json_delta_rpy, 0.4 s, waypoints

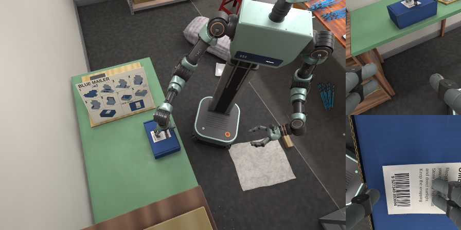R 492 -392 859, -3 6 -100, 57 -82 -6, 67, tips 0 -39 146, 12 45 146, -12 45 146. L 422 114 946, 27 -81 -53, -96 -16 -23, 67, tips 0 43 146, 12 -41 146, -12 -41 147. Base. Camera 908 -257 2038, -42 -9 -90, -25 97 2

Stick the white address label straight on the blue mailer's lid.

{"right": {"position": {"x": -0.4, "y": -1.0, "z": -5.7}, "rotation": {"roll": -0.3, "pitch": 0.1, "yaw": -0.1}, "thumb": {"thumb_x": 0.0, "thumb_y": 0.4, "thumb_z": 0.0}, "index": {"index_x": 0.0, "index_y": -1.3, "index_z": 1.4}, "middle": {"middle_x": 0.0, "middle_y": -0.6, "middle_z": 1.4}}, "left": {"position": {"x": 0.4, "y": -1.2, "z": 0.1}, "rotation": {"roll": 0.1, "pitch": 0.4, "yaw": -0.1}, "thumb": {"thumb_x": 0.0, "thumb_y": 0.0, "thumb_z": -0.7}, "index": {"index_x": 0.0, "index_y": 0.6, "index_z": -0.5}, "middle": {"middle_x": 0.0, "middle_y": 0.3, "middle_z": 0.0}}, "base": {"forward": -0.1, "left": 0.0, "turn_left": 0.0}}
